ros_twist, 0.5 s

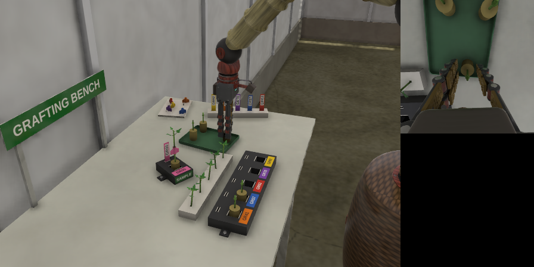R 668 -53 52, 0 0 -100, 30 -95 0, 37. Base. Camera -3 902 669, 56 -68 -48, -77 -63 -1

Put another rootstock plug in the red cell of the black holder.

twist: {linear: {x: 0.000, y: 0.000, z: -0.001}, angular: {x: 0.00, y: 0.00, z: 0.00}}
gripper: {position: 0.023}
cmd_vel: {linear: {x: 0.000, y: 0.000}, angular: {z: 0.000}}
